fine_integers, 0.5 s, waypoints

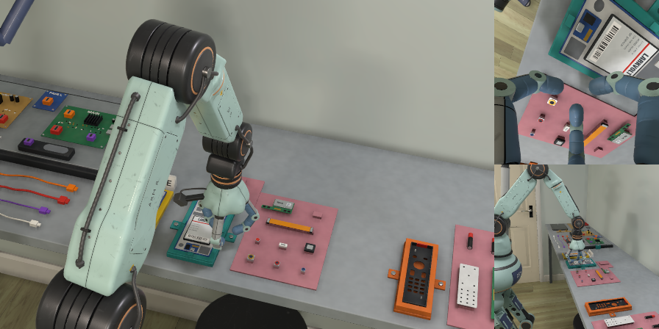R 421 69 900, 0 0 -100, 95 30 0, 32, tips 0 -25 133, 21 12 132, -21 12 132. Base. Camera -501 -532 1989, 66 40 -63, 54 -84 4
42102,6911,89958,-18526,-25352,-18,3249,0,-2483,13267,2083,1214,13222,-2073,1171,13226,0,0,0

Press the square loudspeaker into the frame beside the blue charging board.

51637,-6372,89173,-18551,-25376,22,3260,0,-2445,13249,2104,1218,13216,-2092,1179,13220,0,1,0
